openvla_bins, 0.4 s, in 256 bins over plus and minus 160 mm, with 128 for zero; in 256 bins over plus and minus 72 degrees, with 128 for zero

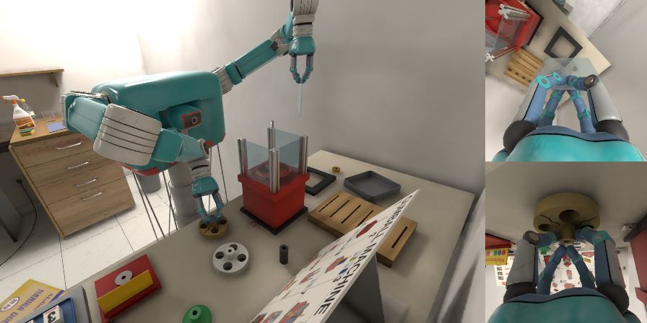R -88 171 649, 27 95 -17, 83 -32 -46, 15, tips 0 -20 123, 23 0 123, 0 8 117, -7 0 117. L 195 -275 738, 7 89 45, -58 -32 74, 1, tips 0 8 122, 8 0 122, 0 -7 122, -7 0 122. Base. Camera 484, -7 -89 -45

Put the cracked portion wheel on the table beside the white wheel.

128 132 130 128 128 128 1 128 128 128 128 128 128 128 128 128 128 128 128 128 128 128 128 128 128 0 128 128 128 128 127 128 128 128 128 128 128 128 128 128 128
